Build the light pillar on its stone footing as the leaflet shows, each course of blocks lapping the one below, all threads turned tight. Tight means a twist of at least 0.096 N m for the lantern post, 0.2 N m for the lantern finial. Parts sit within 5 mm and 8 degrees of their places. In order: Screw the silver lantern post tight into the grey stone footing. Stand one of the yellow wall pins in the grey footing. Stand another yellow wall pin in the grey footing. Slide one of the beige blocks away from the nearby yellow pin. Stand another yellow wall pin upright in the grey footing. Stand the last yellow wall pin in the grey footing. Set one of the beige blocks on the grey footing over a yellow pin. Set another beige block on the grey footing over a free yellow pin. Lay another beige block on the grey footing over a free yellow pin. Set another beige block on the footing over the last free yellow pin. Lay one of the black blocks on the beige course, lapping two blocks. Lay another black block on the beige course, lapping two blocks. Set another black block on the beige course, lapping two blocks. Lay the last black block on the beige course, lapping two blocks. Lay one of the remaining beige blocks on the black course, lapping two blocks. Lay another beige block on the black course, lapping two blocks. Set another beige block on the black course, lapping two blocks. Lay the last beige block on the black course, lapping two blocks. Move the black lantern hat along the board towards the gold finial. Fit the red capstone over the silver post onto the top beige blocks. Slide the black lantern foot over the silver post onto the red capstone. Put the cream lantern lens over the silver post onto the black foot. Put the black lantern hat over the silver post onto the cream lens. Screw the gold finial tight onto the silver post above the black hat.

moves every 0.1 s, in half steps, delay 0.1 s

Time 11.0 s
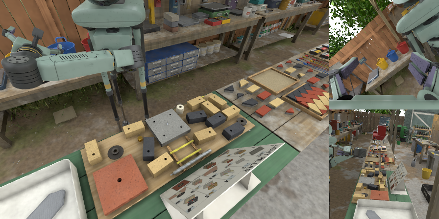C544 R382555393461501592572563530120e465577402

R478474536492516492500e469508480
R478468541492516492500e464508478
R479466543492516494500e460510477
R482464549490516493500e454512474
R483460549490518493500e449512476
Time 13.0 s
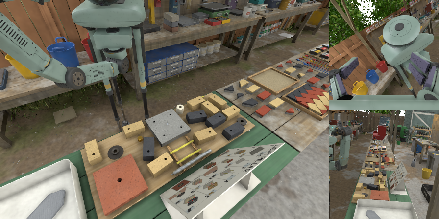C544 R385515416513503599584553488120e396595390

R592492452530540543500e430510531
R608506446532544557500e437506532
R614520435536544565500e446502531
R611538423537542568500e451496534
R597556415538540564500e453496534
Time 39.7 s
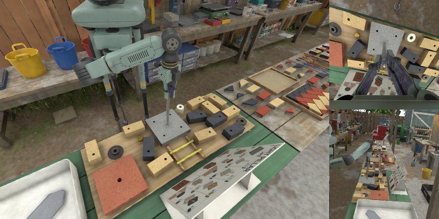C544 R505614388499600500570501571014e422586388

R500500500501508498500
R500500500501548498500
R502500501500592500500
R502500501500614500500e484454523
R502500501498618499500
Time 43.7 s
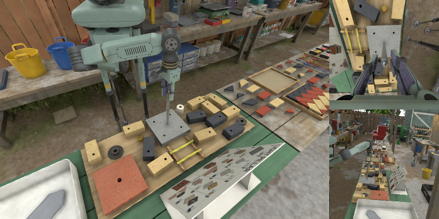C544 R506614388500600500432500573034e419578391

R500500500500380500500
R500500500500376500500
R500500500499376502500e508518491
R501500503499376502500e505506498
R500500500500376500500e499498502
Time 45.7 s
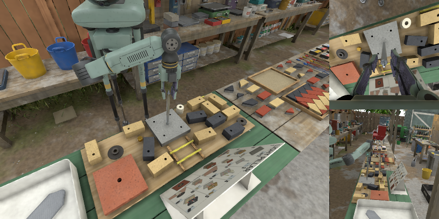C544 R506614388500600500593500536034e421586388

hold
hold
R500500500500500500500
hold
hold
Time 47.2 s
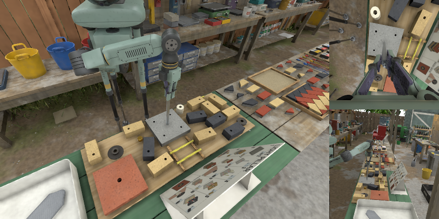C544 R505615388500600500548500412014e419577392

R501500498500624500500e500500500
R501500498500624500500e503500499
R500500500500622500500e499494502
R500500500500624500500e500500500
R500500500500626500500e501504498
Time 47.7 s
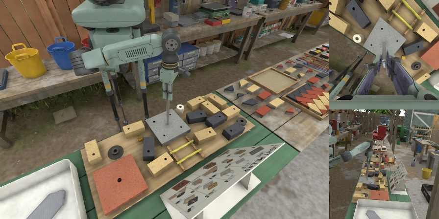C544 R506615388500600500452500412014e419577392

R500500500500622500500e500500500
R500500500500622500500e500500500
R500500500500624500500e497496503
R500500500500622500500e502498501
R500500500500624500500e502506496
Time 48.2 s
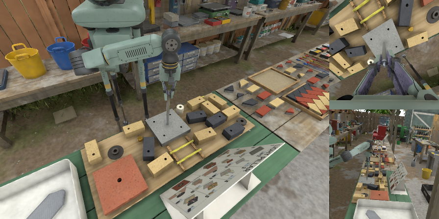C544 R506615388500600500401500517014e419577392

R500500500500622500500e499498502
R500500500500622500500
R500500500500614500500e493472517
R500500500500576500500
hold
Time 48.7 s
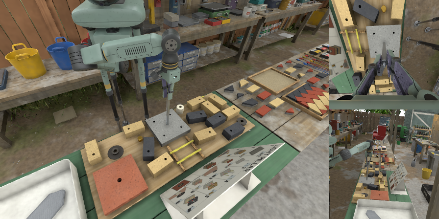C544 R506615388500600500460500592014e418574394

hold
hold
R500500500500500500520
hold
hold
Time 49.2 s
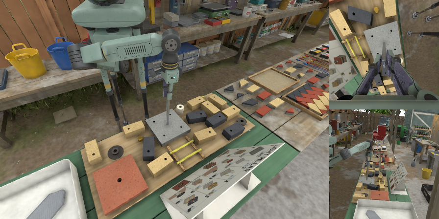C544 R506615387500600500472500596017e418573395

hold
hold
hold
R500500500500474500500
R500500500500426500500e507534479
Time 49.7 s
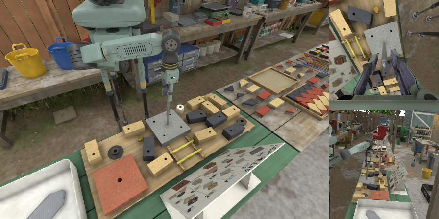C544 R506615388500600500465500594034e418574394

R500500500500390500500
R500500500500378500500
R500500500500378500500
R500500500500378500500
R500502500500378500500e508520491
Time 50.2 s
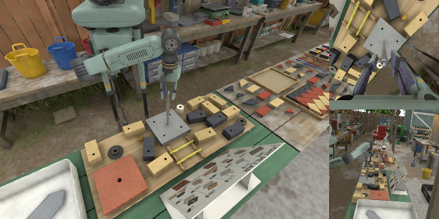C544 R505615388500600500403500526034e420583389

R502500501500378500500e503506497
R500500500498378499500e502498501
R500500500498378499500e500502500
R500500500500378500500e500502500
R500500500499376502500e499496502
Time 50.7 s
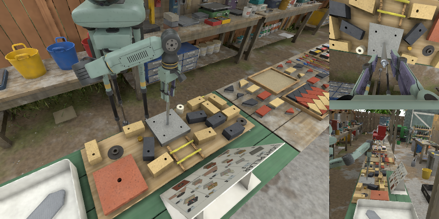C544 R506615388500600500443500418034e421586388

R500500500499376502500e503502499
R500500500500376500500e500500500
R500500500502378501500e501504498
R498500499500378500500e497496501
R500500500500378500500e500500500
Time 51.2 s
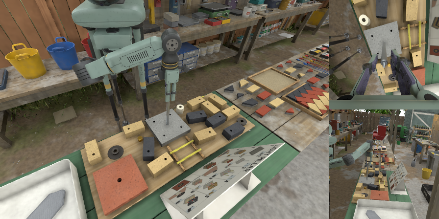C544 R506615388500600500550500413034e421586388

R500500500500380500500e499496502
R500500500500378500500e503504499
R500500500500376500500e500500500
R500500500500376500500e500498500
R500500500500378500500e500498500
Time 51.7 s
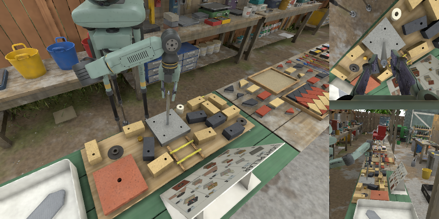C544 R506615388500600500600500506034e421586388

R500500500500404500466
R500500500500450500500
hold
hold
R500500500500500500500
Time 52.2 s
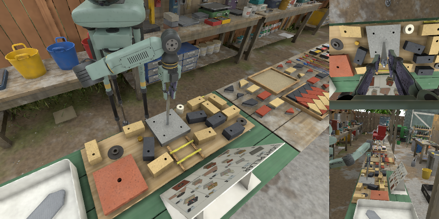C544 R505615388500600500588500548015e422587387

hold
hold
hold
R502500501500526500500
R502500501500574500500
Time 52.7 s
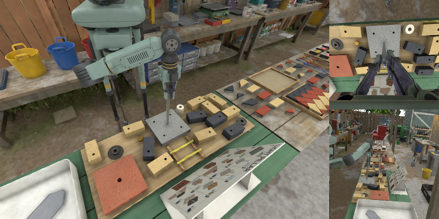C544 R505615388500600500588500547014e422587387

R502500501500610500500
R502500501500622500500
R502500501500624500500
R500500500500626500500e495476513
R500500500500624500500e498494504
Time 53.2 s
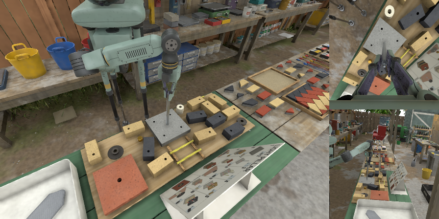C544 R505615388500600500587500451014e419579391

R503500499500624500500e499496502
R502500501500622500500e502498501
R500500500498622499500e500502500
R501500498500622500500e500502500
R501500498500624500500e501502498
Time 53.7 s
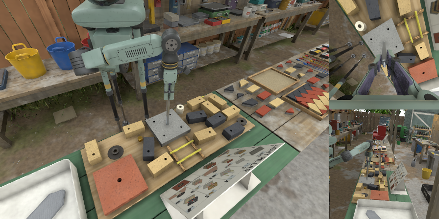C544 R506615388500600500494500400014e419578392

R500500500500624500500e499494502
R500500500498624499500e500498500
R500500500500622500500e501504498
R500500500500622500500e500500500
R500500500500622500500e500502500
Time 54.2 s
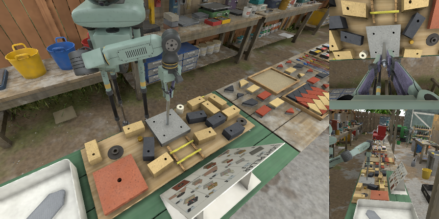C544 R506615388500600500404500472014e419577392

R500500500500624500500e501504498
R500500500500622500500e500502500
R500500500500622500500e498500499
R500500500500624500500e497494503
R500500500500622500500
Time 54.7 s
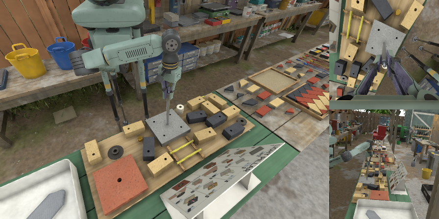C544 R506615388500600500426500567014e419578392

R500500500500594500500
R500500500498550499500
hold
hold
hold
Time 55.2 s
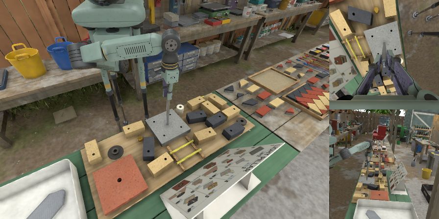C544 R506615387500600500472500596014e418573395

R500500500500500500520
hold
hold
hold
hold
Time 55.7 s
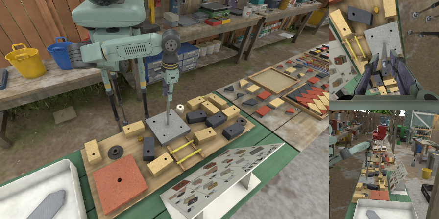C544 R506615388500600500472500596033e418573395

hold
R500500500500472500500
R500500500500424500500e507534479
R500500500500392500500
R500502500500380500500
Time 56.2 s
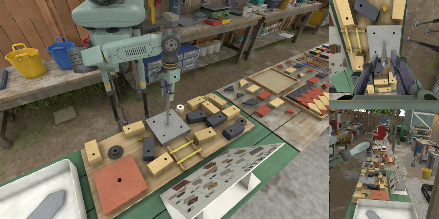C544 R506615387500600500432500573034e419578391

R500500500500378500500e516546477
R500500500499378502500
R500500500499376502500e508522491
R502500501500378500500e506508496
R500500500500378500500e497496501
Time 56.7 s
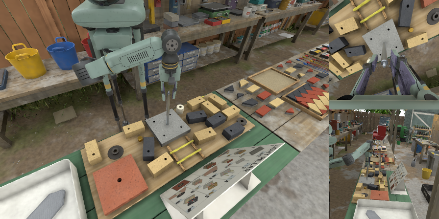C544 R506615388500600500402500481034e421586388

R500502500500380500500
R500500500500380500500e500500500
R500500500500376500500e499496502
R498500499500376500500e497494503
R500500500500374500500e499496502
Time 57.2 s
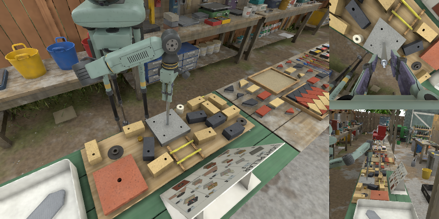C544 R506615388500600500485500401034e421586388

R500500500500378500500e503502499
R500500500500378500500e500500500
R500500500500376500500e503504499
R500500500500376500500e499496502
R500500500500378500500e503504497
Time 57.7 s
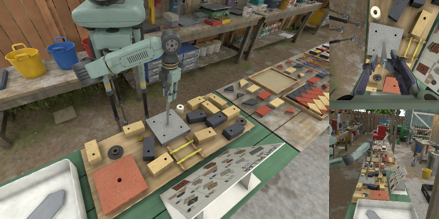C544 R506615388500600500582500442034e421586388

R500500500500376500500e500498500
R500500500500376500500e500502500
R500500500500378500500e499496502
R500500500500406500500
R500500500500452500500
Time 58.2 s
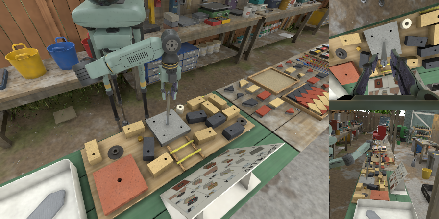C544 R506615388500600500593500537034e421586387

hold
hold
hold
R500500500500500500466
hold
hold
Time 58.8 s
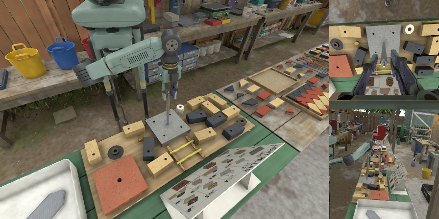C544 R506615388500600500588500548030e422587387

hold
hold
hold
hold
hold
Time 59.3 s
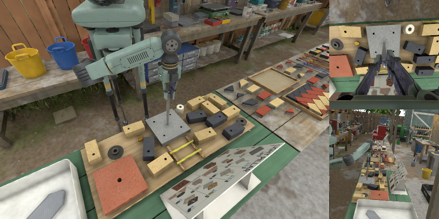C544 R505615387500600500588500548014e422587387

R500500500500526500500
R500500500500572500500
R502500501500606500500
R502500501500616500500
R502500501498622499500
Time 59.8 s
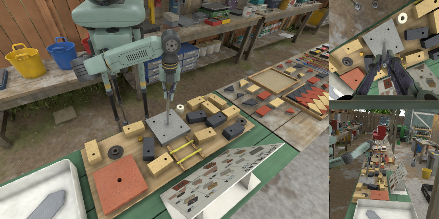C544 R505615388500600500599500483014e419581390

R502500501498618499500e492476514
R502500501500618500500e500494504
R501500498500618500500e502500501
R500500500500622500500e502506496
R500500500500622500500e499504497
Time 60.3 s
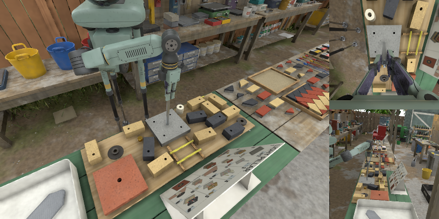C544 R505615388500600500541500409014e419577392

R501500498500620500500e500498500
R501500498500620500500e500500500
R500500500500620500500e499496502
R500500500500620500500e500502500
R500500500498620499500e499498502
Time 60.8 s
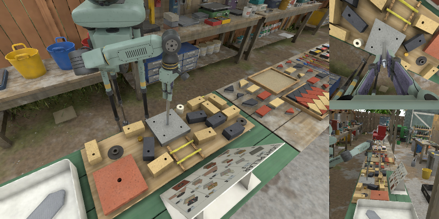C544 R506615388500600500431500428014e419577392

R500500500498620499500e500500500
R500500500500618500500e502506496
R500500500500618500500e500500500
R500500500500622500500e500502500
R500500500500620500500e497498501
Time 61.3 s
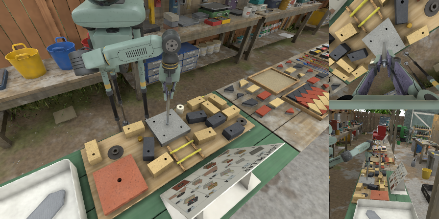C544 R506615388500600499404500529014e419578392

R500500500500620500500e497498501
R500500500500620500500
R500500500500598500500
R500500500500566500500e495480513
R500500500501534498500
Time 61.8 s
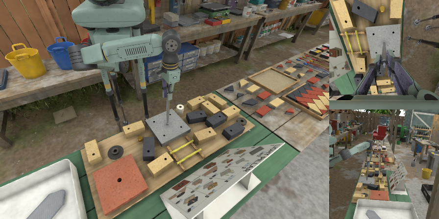C544 R506615388499600500464500593014e418573394

R500500500501516498500
R499500502500508500500
hold
hold
R500500500500502500527
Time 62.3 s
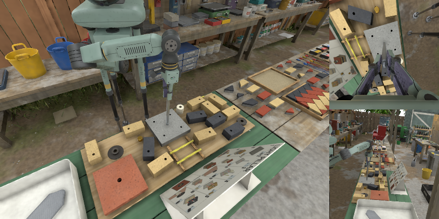C544 R506615388500600500471500596014e417573395

hold
hold
hold
hold
hold
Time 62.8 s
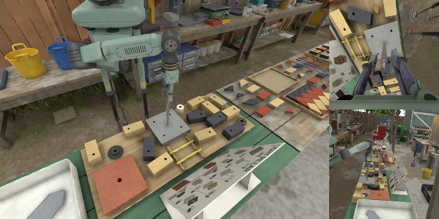C544 R506615388500600500472500596040e417573395

R500494500
R500472500
R502446501500496500478
R513434505500484500500
R528440510500468500500
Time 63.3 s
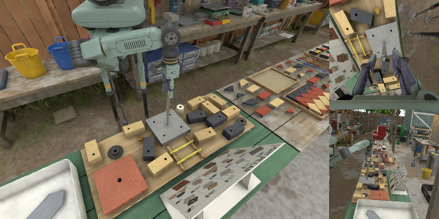C544 R506608388500600500469500595039e419570396

R553466514500440500500
R571496517499418502500
R576516515499404502500
R567524506500404500500e571542482
R550532495501404498500e554548479
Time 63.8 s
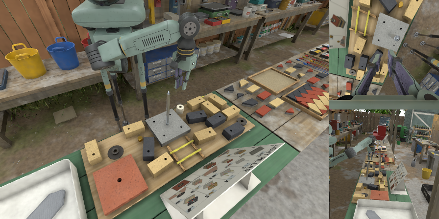C544 R523604391499600500413499549019e439575394

R537540483501404498500
R527548472498402499500
R517552464498404499500
R512558457500402500500
R508560456500402500500e500538485
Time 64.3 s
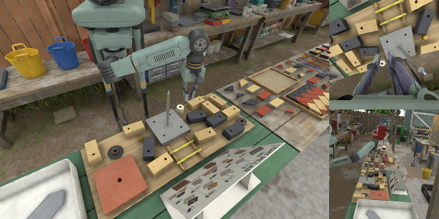C544 R530615385499600500404499472019e445585390

R503564451501402498500e490528487
R500566448499402497500
R497568445498402499500e488528488
R497568446500402500500e491522492
R495568444500400500500
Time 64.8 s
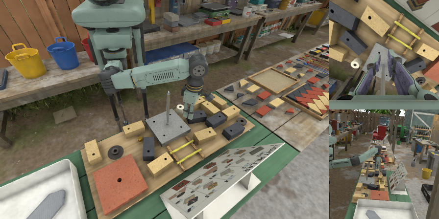C544 R530634370500600500469500405019e444595386

R495568444500402500500
R496572448498406499500
R497576451498412499500
R498568464498438499500
R500558480500462500500
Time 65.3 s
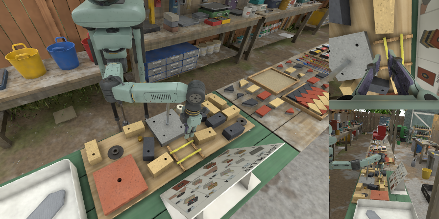C544 R529653357500600500545500411019e444606383

R499536493500482500500
hold
R500500500
hold
hold
R500520500500498500500
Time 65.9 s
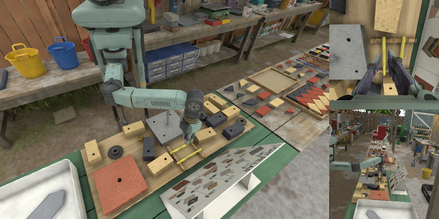C544 R529658356500600500552500414019e444608383

R500540500500496500500
R500552500
R503550499
R500544500
R500532500500500500481
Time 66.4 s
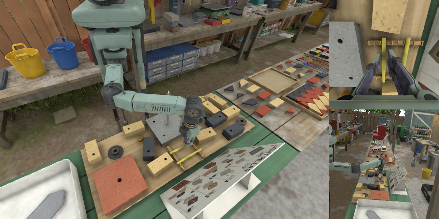C544 R529668356500600500553500415019e443614382

R500516500
hold
hold
hold
hold
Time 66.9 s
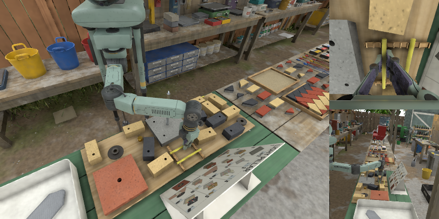C544 R529672356500600500553500415009e443615382

R501496498
R501470498
R501436498
R499402502
R499380502
